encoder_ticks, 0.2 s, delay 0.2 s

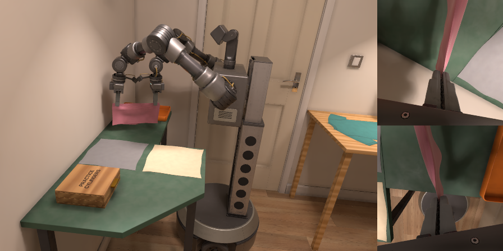R joints 124 -15 -102 85 -71 35 171, 429 109 164, 0 0 -100, 38 -93 0, 2. L joints 132 7 -145 84 -46 40 -173, 616 185 164, 9 4 -100, -37 93 0, 2. Torso joints 599. Base. Camera 112 1461 642, 8 -91 -40, -99 -12 7
3462,1874,892,3017,1241,2441,3992,2,3551,2123,399,3009,1527,2505,81,2,599,0,0,2048

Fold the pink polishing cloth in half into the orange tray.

3461,1875,892,3018,1241,2440,3993,2,3550,2121,399,3008,1526,2505,81,1,599,0,0,2043
